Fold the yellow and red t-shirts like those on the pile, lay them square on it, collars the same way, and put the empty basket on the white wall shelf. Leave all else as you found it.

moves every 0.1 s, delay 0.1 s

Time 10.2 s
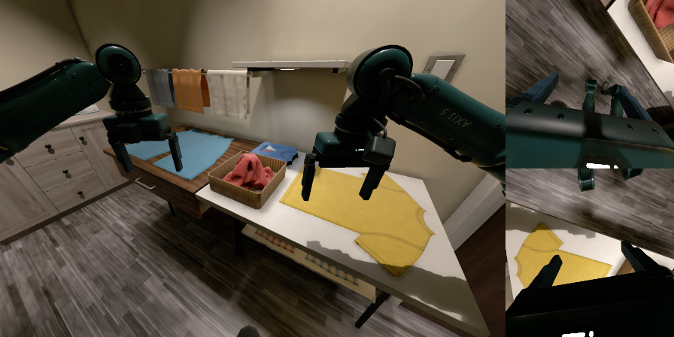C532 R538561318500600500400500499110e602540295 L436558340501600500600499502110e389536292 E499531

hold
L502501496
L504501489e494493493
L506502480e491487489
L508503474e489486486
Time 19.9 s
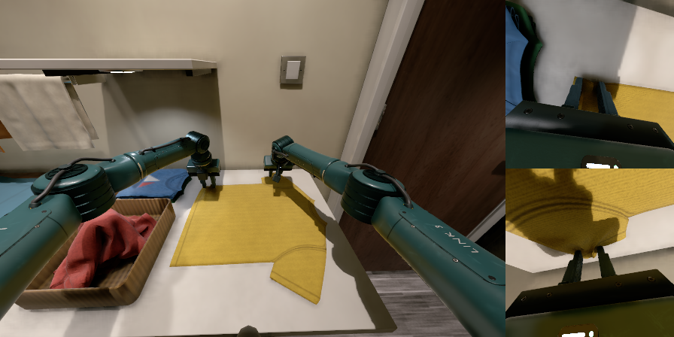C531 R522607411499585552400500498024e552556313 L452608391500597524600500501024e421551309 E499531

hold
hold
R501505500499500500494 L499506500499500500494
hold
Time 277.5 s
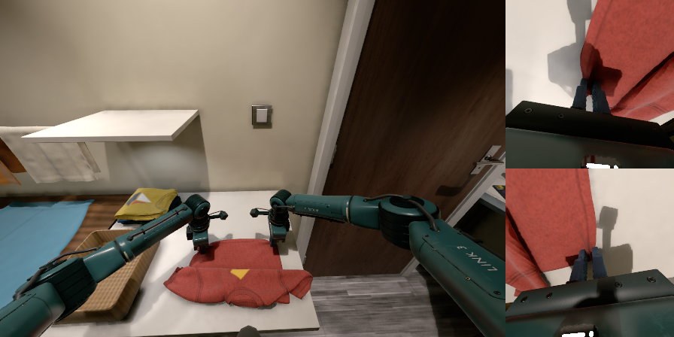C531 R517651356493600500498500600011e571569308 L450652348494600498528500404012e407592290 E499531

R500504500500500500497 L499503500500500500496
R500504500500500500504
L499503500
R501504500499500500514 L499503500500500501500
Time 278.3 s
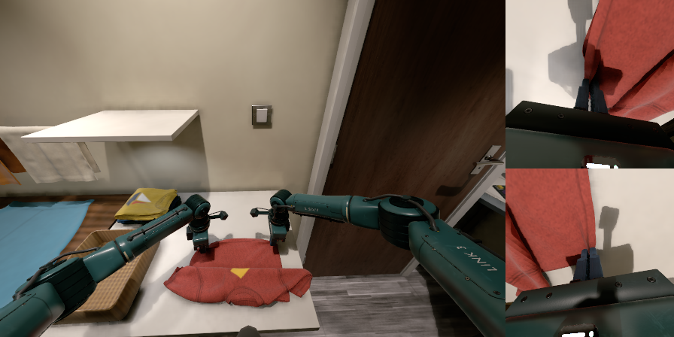C531 R517651356493600500498500600003e571569308 L450652348493600498527500404006e407592290 E499531

hold
hold
hold
hold
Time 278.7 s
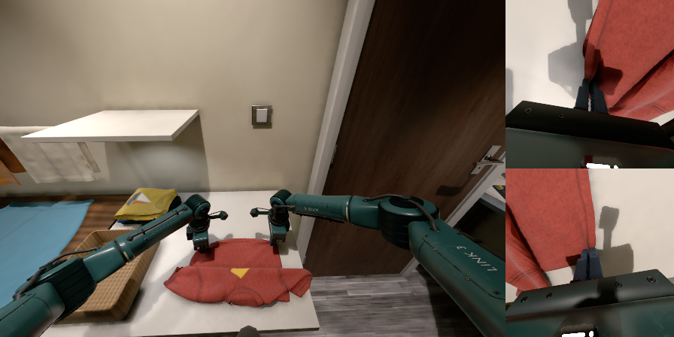C531 R517651356493600500498500600003e571569308 L450652348493600498527500404006e407592290 E499531

hold
hold
hold
hold
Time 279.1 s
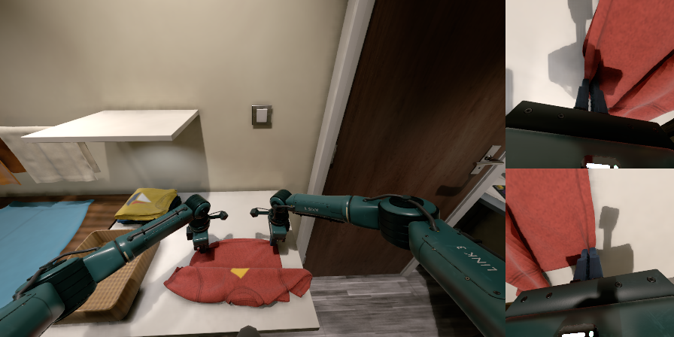C531 R517651356493600500498500600003e571569308 L450652348493600498527500404006e407592290 E499531

hold
hold
hold
hold
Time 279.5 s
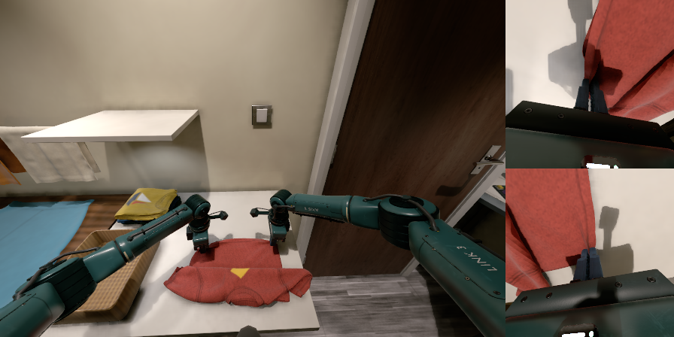C531 R517651356493600500498500600003e571569308 L450652348493600498527500404006e407592290 E499531

hold
hold
hold
hold
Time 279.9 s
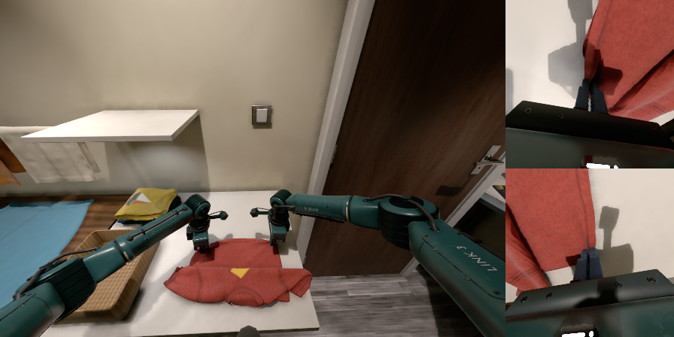C531 R517651356493600500498500600003e571569308 L450652348493600498527500404006e407592290 E499531

hold
hold
hold
hold
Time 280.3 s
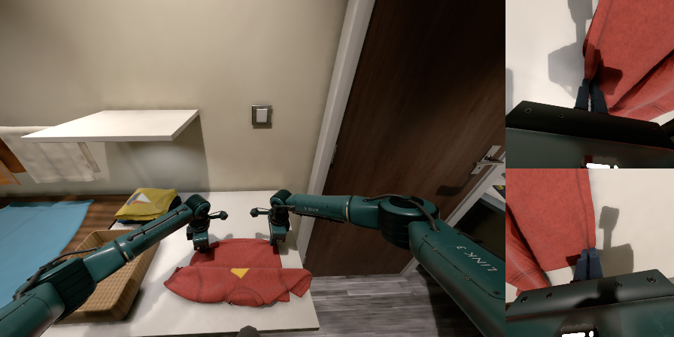C531 R517651356493600500498500600003e571569308 L450652348493600498527500404006e407592290 E499531

hold
hold
hold
hold
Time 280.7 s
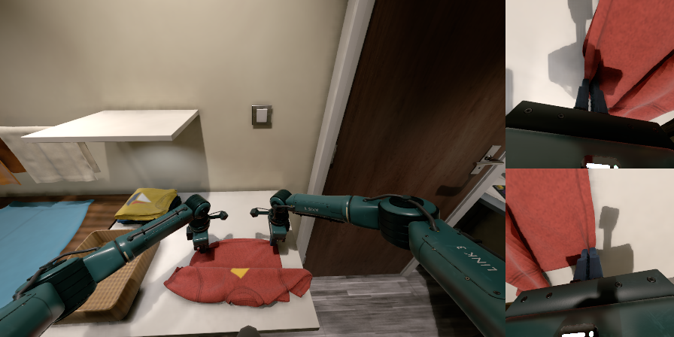C531 R517651356493600500498500600003e571569308 L450652348493600498527500404006e407592290 E499531

hold
hold
hold
hold
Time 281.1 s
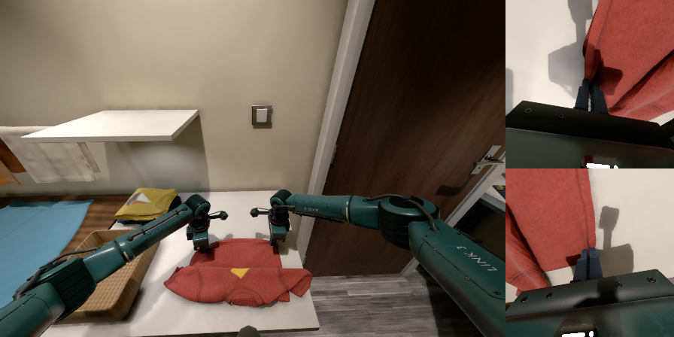C531 R517651356493600500498500600003e571569308 L450652348493600498527500404006e407592290 E499531

hold
hold
hold
hold
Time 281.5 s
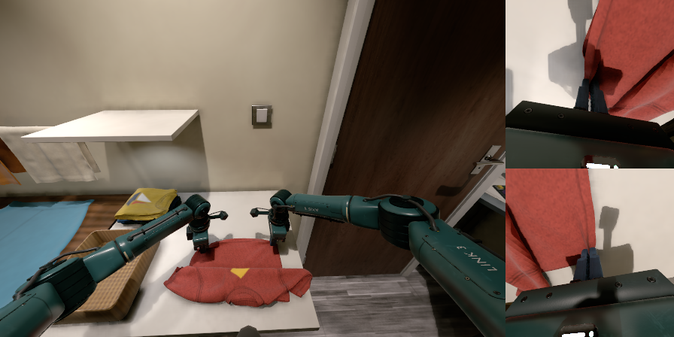C531 R517651356493600500498500600003e571569308 L450652348493600498527500404006e407592290 E499531

hold
hold
hold
hold
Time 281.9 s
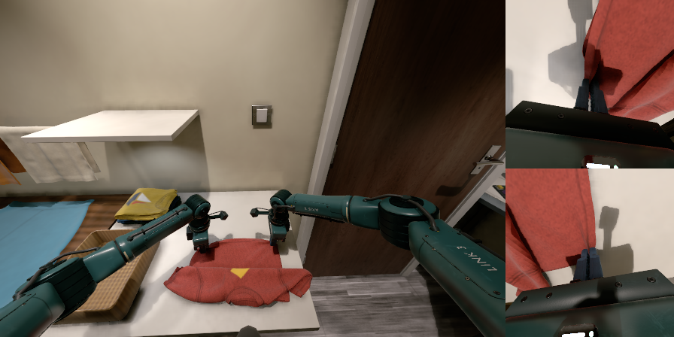C531 R517651356493600500498500600003e571569308 L450652348493600498527500404006e407592290 E499531

hold
hold
hold
hold
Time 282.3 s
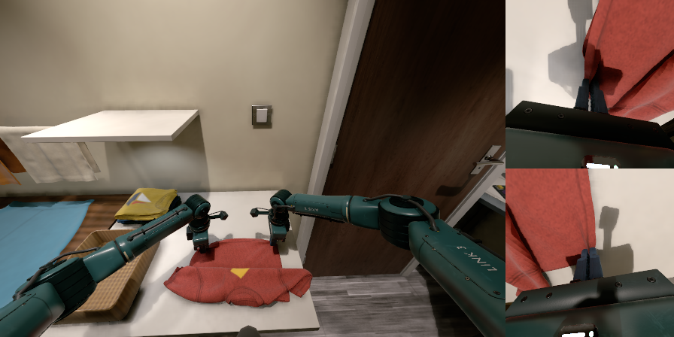C531 R517651356493600500498500600003e571569308 L450652348493600498527500404006e407592290 E499531

hold
hold
hold
hold
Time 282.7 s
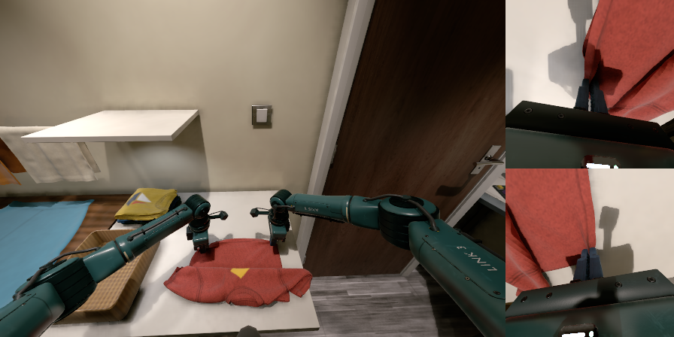C531 R517651356493600500498500600003e571569308 L450652348493600498527500404006e407592290 E499531

hold
hold
hold
hold
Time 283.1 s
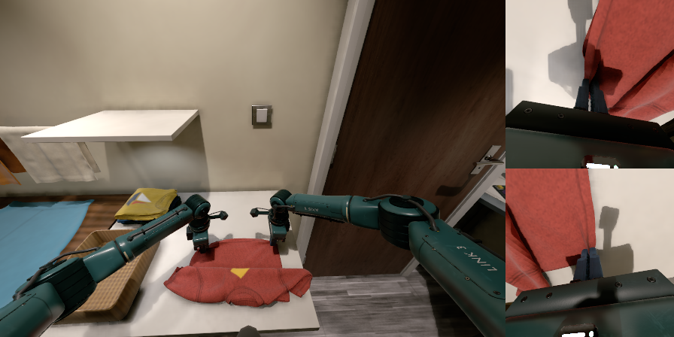C531 R517651356493600500498500600003e571569308 L450652348493600498527500404006e407592290 E499531

hold
hold
hold
hold
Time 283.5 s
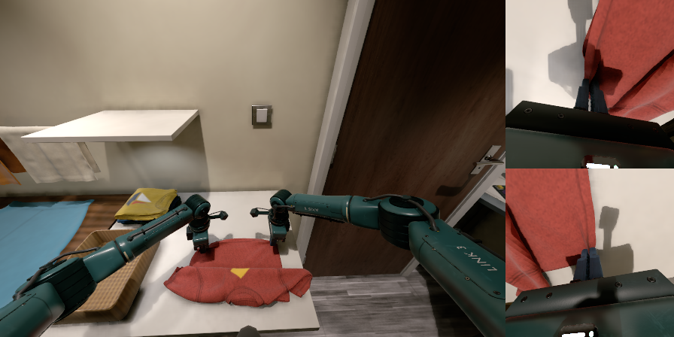C531 R517651356493600500498500600003e571569308 L450652348493600498527500404006e407592290 E499531

R500496499502500501500 L499495501501501502500
R500487499504500502500 L500486502503502503500
R500477500505500504500 L500476503505504505495
R500471500506500506500 L500471503505505507500
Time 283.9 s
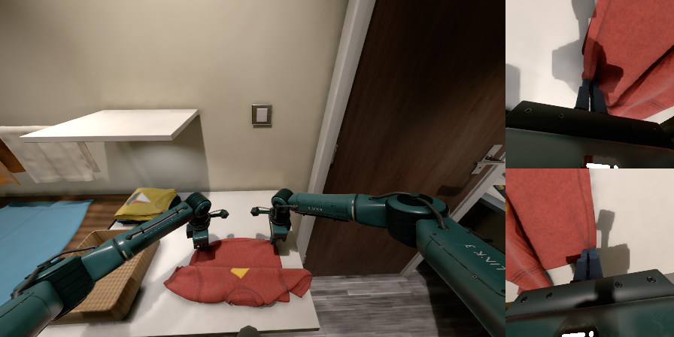C532 R517648355491600504498496600003e574567308 L450648348490600501525504403005e407591290 E499531

R500469501508499507500 L501470505506504508500
R500470501509499507500 L501471506508503508500
R501470502509499508500e523484492 L501471506509504508500e499486508
R501471502509498508500 L500471506508504509500
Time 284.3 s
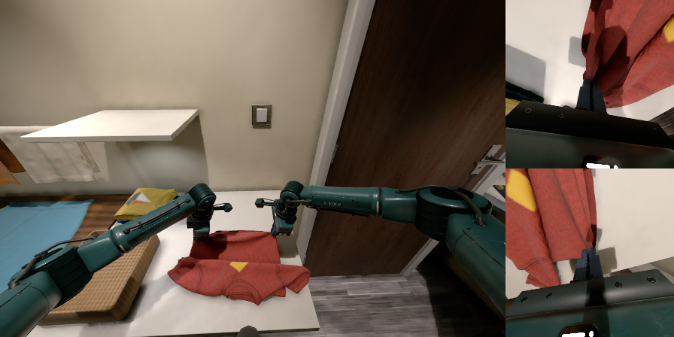C532 R517635356481597515498484599003e584561305 L450635350480597512518516403003e406587292 E499531

R501474503508498507500 L500473507507504509500
R500477503508499506500 L501477507507503508500
R500481503506499505500 L501481506506503506500
R500486502504499504500 L500486504504502504500
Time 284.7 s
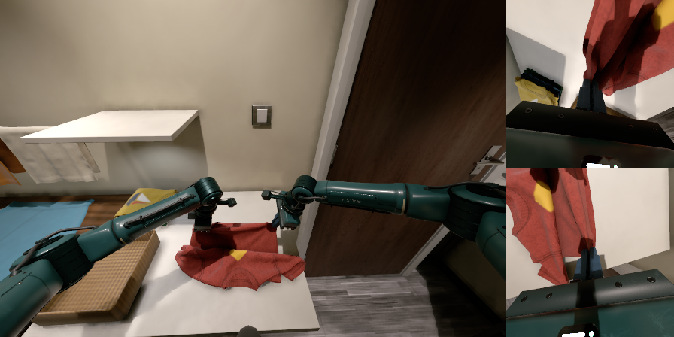C532 R517625357471592526498472596003e592556302 L450625353469592524511528405003e406582295 E499531

R500493501 L500493503502501502500
R500498500501500501500 L500498501
R500500500
hold
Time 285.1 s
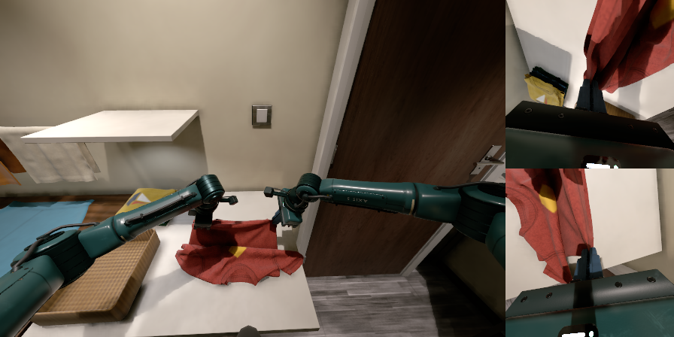C532 R517622357469591529498469595003e595555300 L450622354467591526508531405003e407580296 E499531

hold
hold
hold
hold
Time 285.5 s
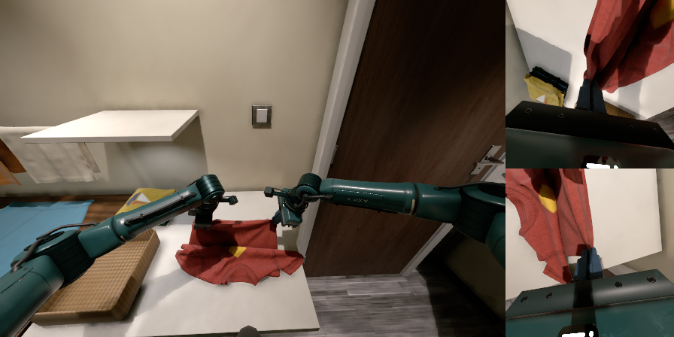C532 R517622357469591529498469595003e595556300 L450622354467591526509531405003e407580296 E499531

hold
hold
R500491502503499501500 L500491503502500502500
R500480504505499503500 L500480505505500504500
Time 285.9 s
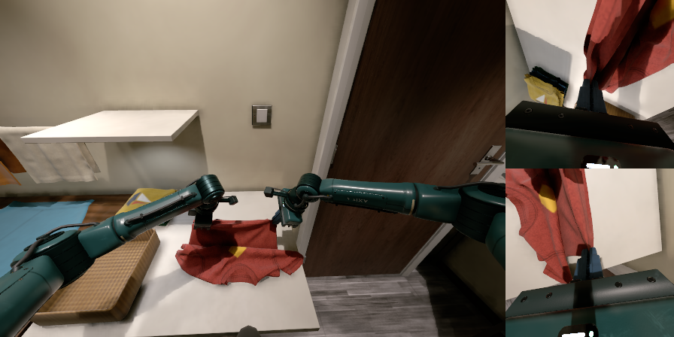C532 R517622357469591529498469595003e595556300 L450622354467591526509531405003e407580296 E499531

R501470506507498504500 L501470508507499505500
R501466507507498505500 L500466509507499506500e504479511
R500464510508498505500 L500464511508499507500e503468514
R500464511508497505500 L500463512508499507500e503463514
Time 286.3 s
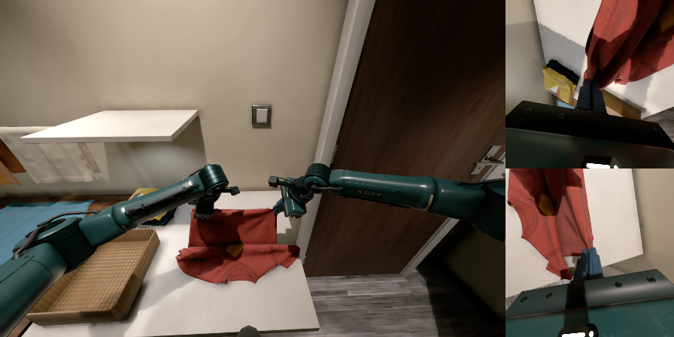C532 R517609360462585537498460592003e599552298 L450609357459585534507540409003e408575300 E499531

R500464511508497505500 L501464513508499507500e505463512
R500464512509497506500 L501465514508499507500e508462511
R499465513509498506500 L501465515508499507500e509462509
R500466514508498505500 L500466515508499506500e509462507
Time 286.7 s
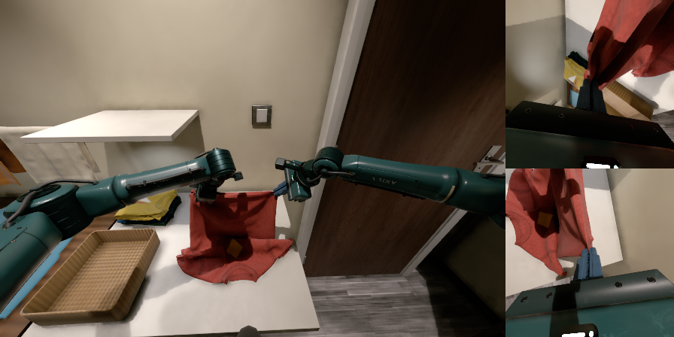C532 R517594365454577545498449586003e602548296 L450594363450575543504552414003e410559305 E499531

R500466515508498504500 L500466516508499505500
R500467515508498503500 L500467516507499504500e510467503
R500467517507499502500 L500467518506499502500
R500468519506499502500e495488503 L499467519506499501500
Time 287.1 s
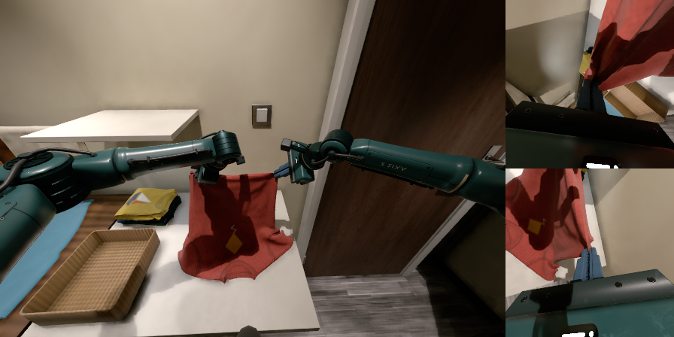C532 R517579371449569552498439579003e603545295 L450579370444566550501561421003e414544307 E499531

R499468521506500501500e494488504 L499468520506499501500
R499468522506500501500 L500468522506500501500
R499469523506500501500 L500469523506500501500
R500470524506499501500 L499470523506499501500
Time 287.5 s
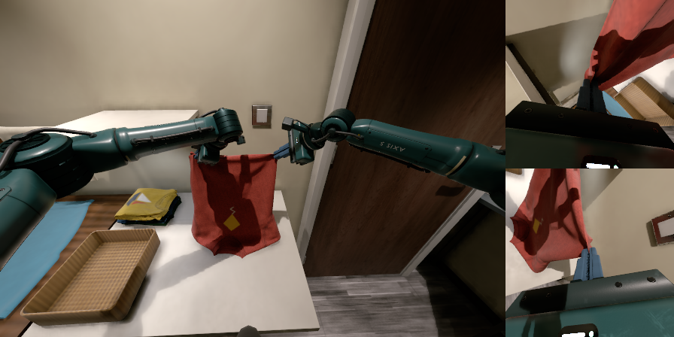C532 R517566380447563557499433574003e600541297 L450566379443562554502567426003e418537308 E499531

R500470524506499501500 L499470523506499501500
R500469525507500501500 L500470524507500501500
R499470525507500500500 L500471525507500501500
R499471525506500500500 L500472525506500501500
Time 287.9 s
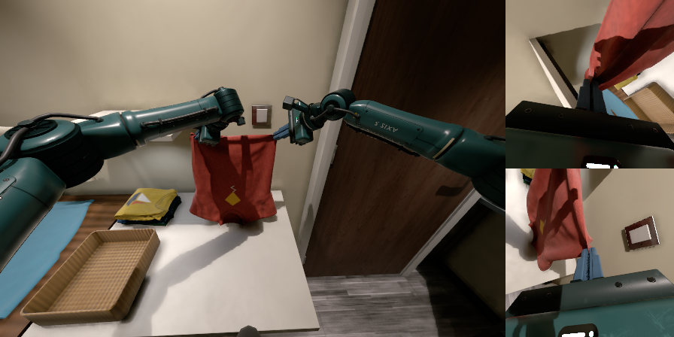C532 R517553390446558562499426568003e595539300 L450553388442556559502573432003e424532308 E499531

R500472526506500500500 L499472525506501500500
R500472527506500501500 L500473526506501500500
R500475526506501500500 L499475525506501500500
R500478524505501500500 L500478523505501500500
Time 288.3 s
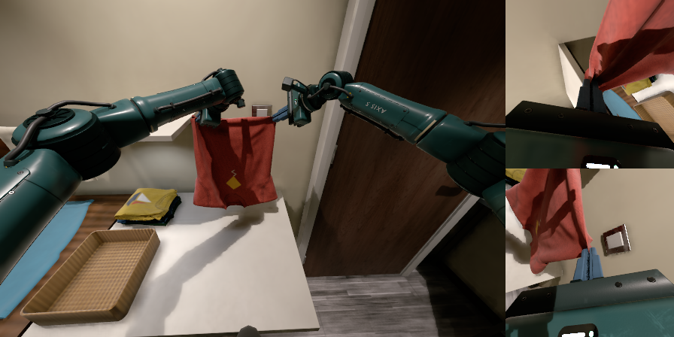C532 R517541401445552565499421562003e587536304 L450541399442551564501579438003e432528308 E499531

R500482519504501500500 L500483519504501500500
R500486514504500500500 L500487514503501500500
R500492508 L500493508502500500500
hold
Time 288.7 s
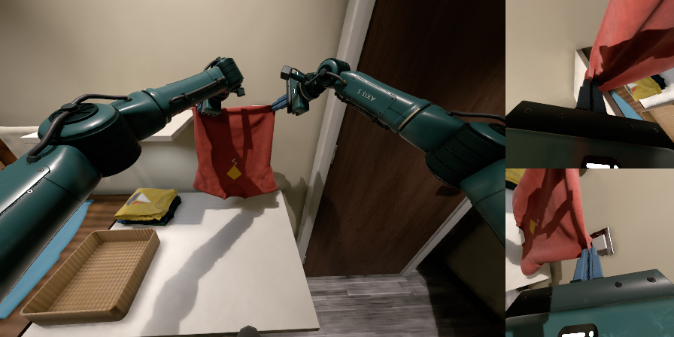C532 R517534408446549568499418557003e579533307 L449534406443548567501582442003e441527308 E499531

hold
hold
hold
hold
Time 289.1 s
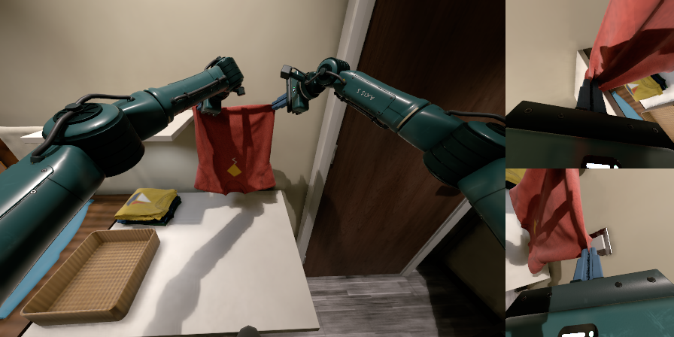C532 R516534408446549569499418557003e578533307 L450534407443548567501582443003e443527308 E499531

hold
hold
hold
hold
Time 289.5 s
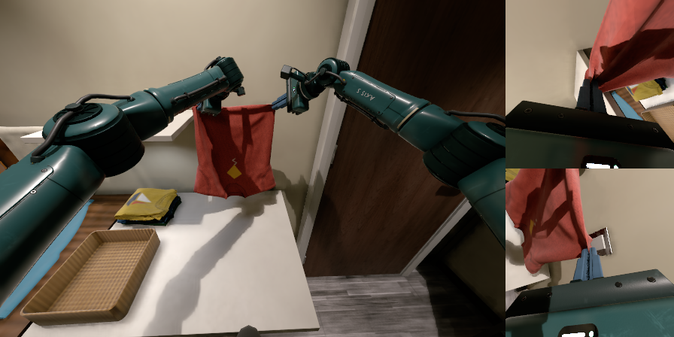C532 R516534408446549569499418557003e578533307 L450534407443548567501582442003e443527308 E499531

hold
hold
hold
hold
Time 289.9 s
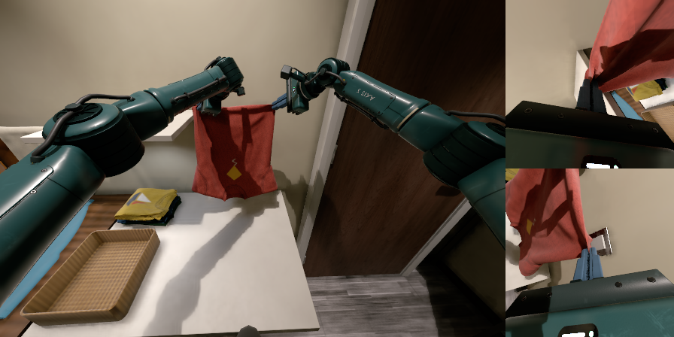C532 R517534408446549569499418557003e578533307 L449534407443548567501582442003e443527308 E499531

hold
hold
hold
hold
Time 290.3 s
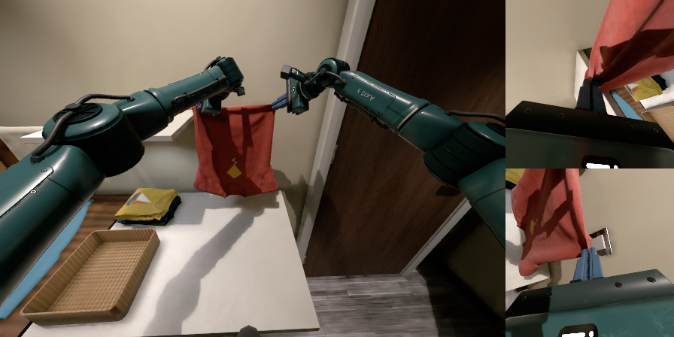C532 R517534408446549569499418557003e578533307 L449534407443548567501582442003e443527308 E499531

hold
hold
hold
hold
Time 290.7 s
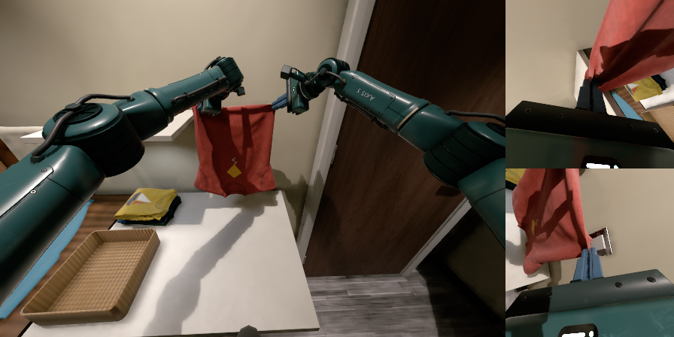C532 R517534408446549569499418557003e578533307 L449534407443548567501582442003e443527308 E499531

hold
hold
hold
hold
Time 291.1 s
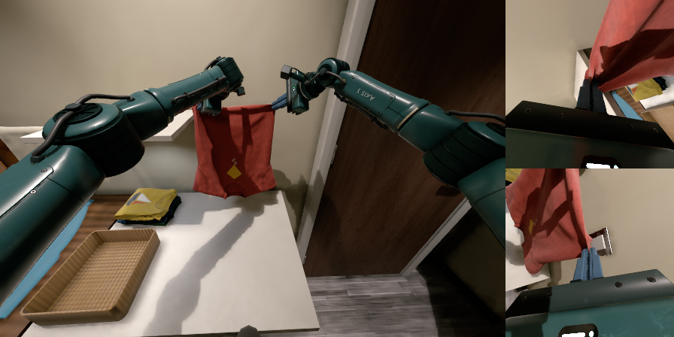C532 R516534408446549569499418557003e578533307 L450534407443548567501582442003e443527308 E499531

hold
hold
hold
hold
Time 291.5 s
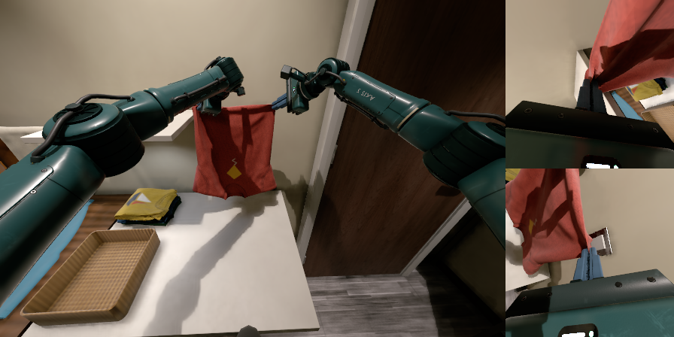C532 R516534408446549569499418557003e578533307 L450534407443548567501582442003e443527308 E499531

hold
hold
hold
hold
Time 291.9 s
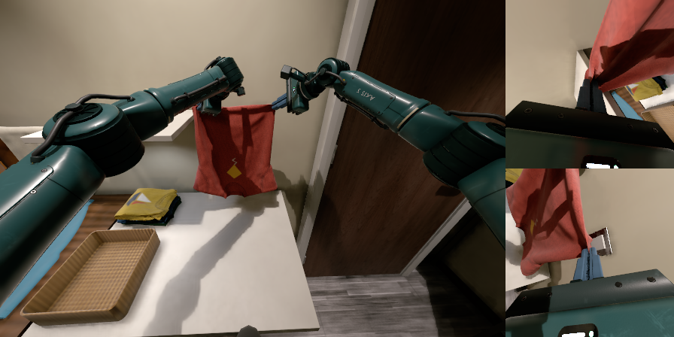C532 R516534408446549569499418557003e578533307 L450534407443548567501582442003e443527308 E499531

hold
hold
hold
hold
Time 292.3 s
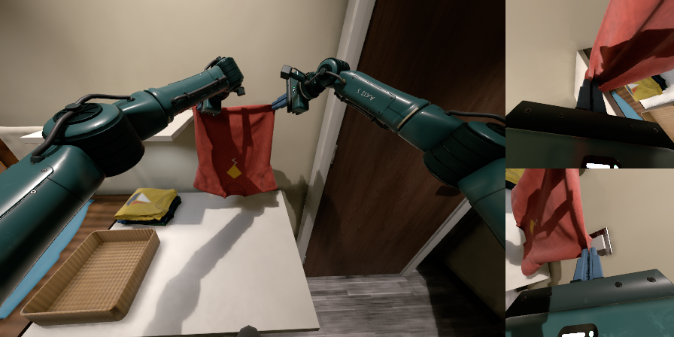C532 R516534408446549569499418557003e578533307 L450534407443548567501582442003e443527308 E499531

hold
hold
hold
hold
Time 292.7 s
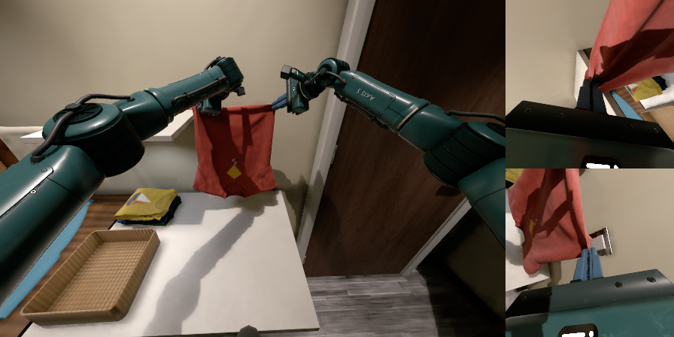C532 R516534408446549569499418557003e578533307 L450534407443548567501582442003e443527308 E499531

hold
hold
hold
hold
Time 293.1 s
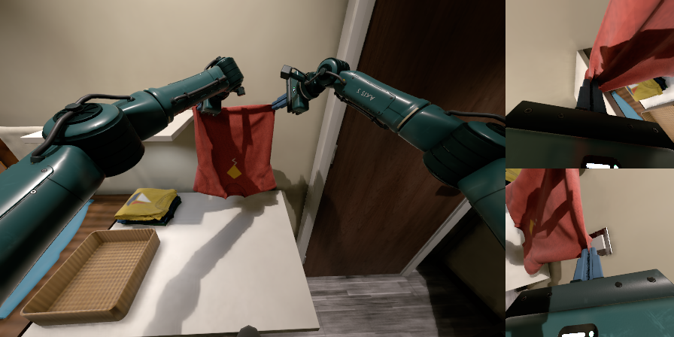C532 R516534408446549569499418557003e578533307 L450534407443548567501582442003e443527308 E499531

hold
hold
hold
hold
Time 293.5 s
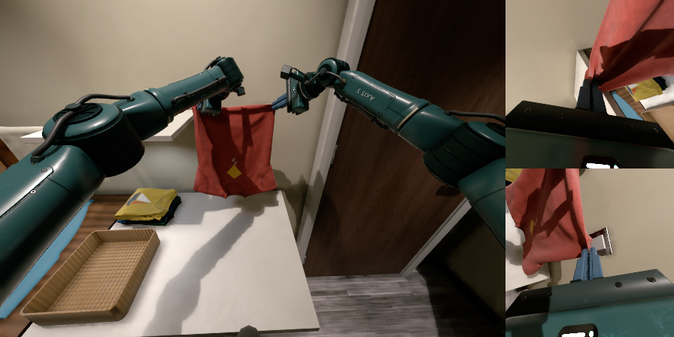C532 R516534408446549569499418557003e578533307 L450534407443548567501582442003e443527308 E499531

hold
hold
hold
hold
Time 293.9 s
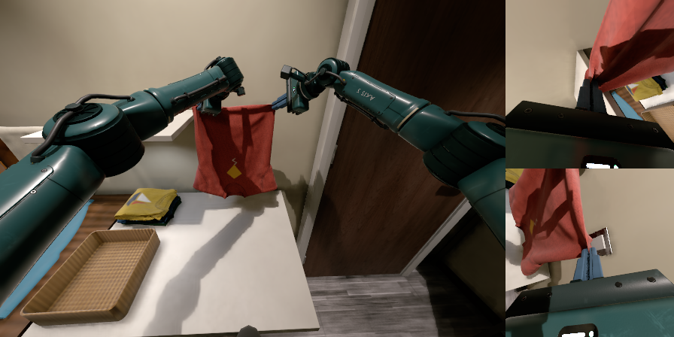C532 R516534408446549569499418557003e578533307 L450534407443548567501582442003e443527308 E499531

hold
hold
hold
hold
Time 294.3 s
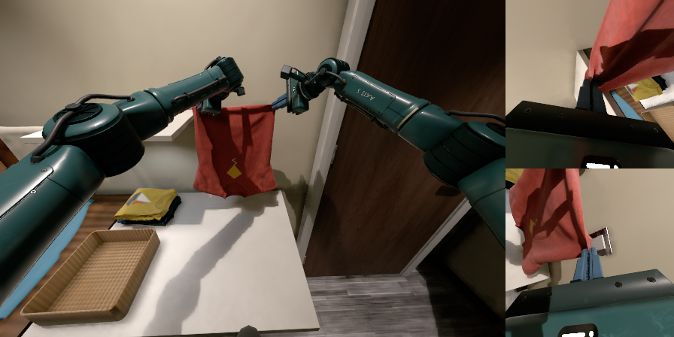C532 R516534408446549569499418557003e578533307 L450534407443548567501582442003e443527308 E499531

hold
hold
hold
hold
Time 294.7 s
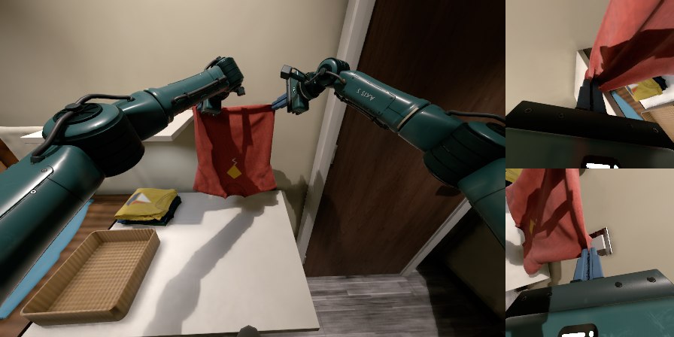C532 R516534408446549569499418557003e578533307 L450534407443548567501582442003e443527308 E499531

hold
hold
hold
hold
hold
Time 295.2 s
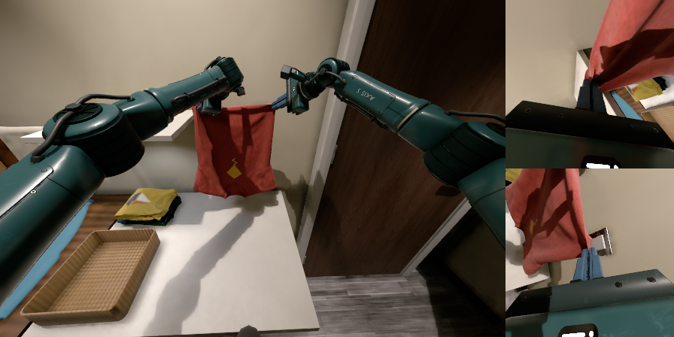C532 R516534408446549569499418557003e578533307 L450534407443548567501582442003e443527308 E499531

hold
hold
hold
hold
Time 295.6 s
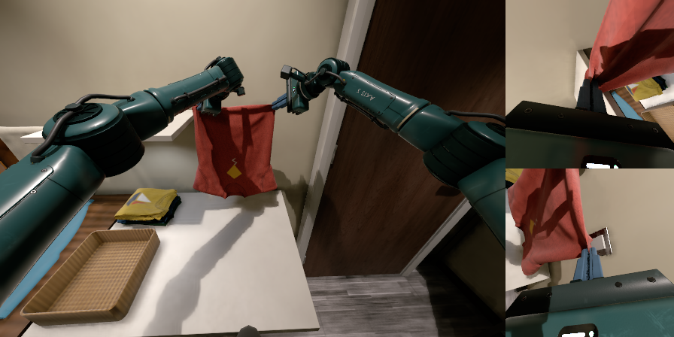C532 R516534408446549569499418557003e578533307 L450534407443548567501582442003e443527308 E499531

hold
R500507498499500500500 L500507498
R500516495 L499516495499499501500
R500523491498500500500 L499523492498499501500
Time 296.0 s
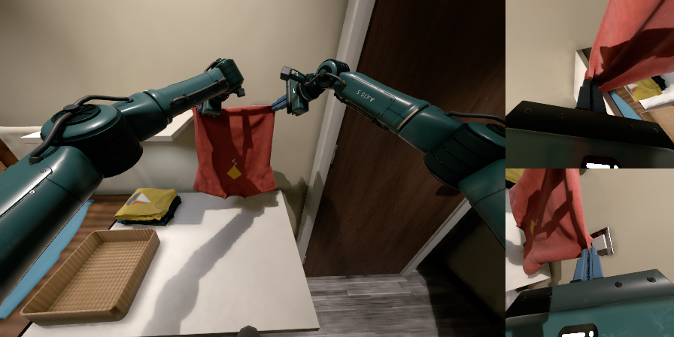C532 R516536408446549568499418558003e579533307 L450536406443548567501582442003e442527308 E499531

R501525487497500501500 L499525488498499501500
R501525483497500501500 L500525482497499500500
R500524479497500500500 L500523479496500500500
R500523476496499500500 L500522477496500500500
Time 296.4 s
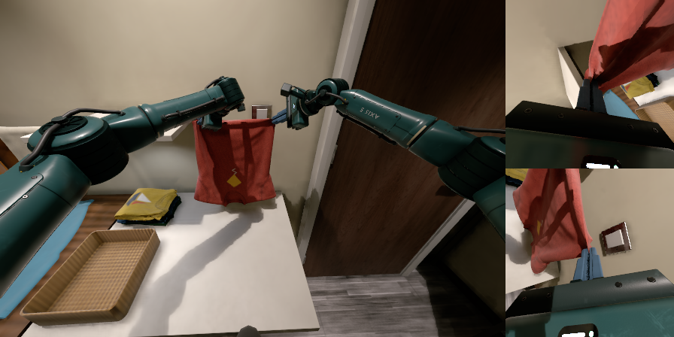C532 R517546402446551567499420561003e586538305 L449546400442550564501579439003e434531309 E499531

R500522475496499500500e519502490 L500522476496500500500
R501522476496500499500e517500490 L501522476496500499500
R501522477496500499500e515502491 L501522477497500499500
R500523477496500499500e514507492 L500521478497500499500
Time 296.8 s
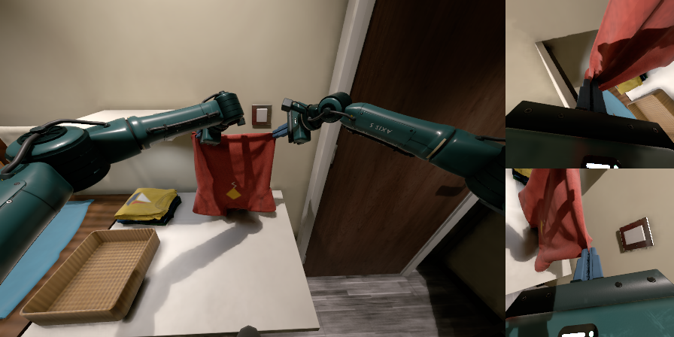C532 R517555392446555564499424565003e594539301 L450556390442553562501576435003e425534309 E499531

R500522477496501500500e513506492 L500522478496501499500
R500522477496501500500 L500522477496501499500
R501522476496500499500 L500522476496501499500
R501521477497500499500 L500521477496500499500
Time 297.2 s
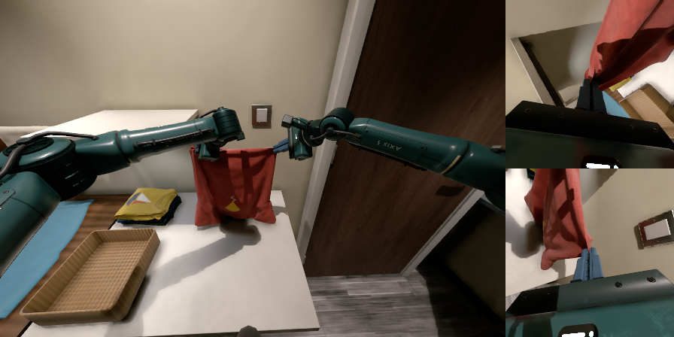C532 R517565382447559561499428569003e599541297 L450565381444557560501573431003e418538308 E499531

R501522476496500499500 L500522477496500499500
R500522477496500499500 L501522477496501499500e489508497
R500522477496501499500 L500521478497501499500e488505496
R500522477496501499500 L500522477497501498500e490498496
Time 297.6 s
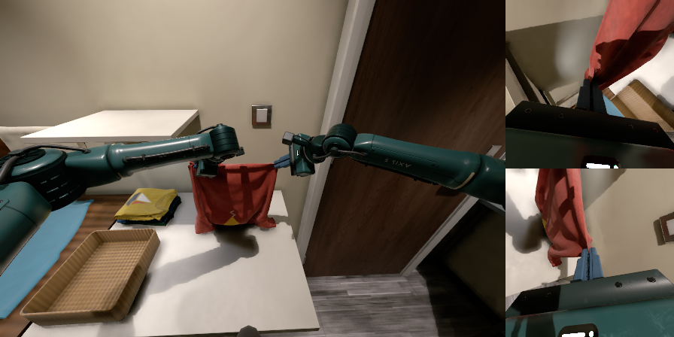C532 R517575372449563559498431572003e604544294 L450575371445561557501569428003e413543307 E499531

R501523477496501499500 L501523477496502498500e491494496
R501522477495501498500 L501521477496502497500e489493495
R501522477495502497500 L501521477496503496500e489498495
R500522477495502497500 L500522477496503496500e488506495
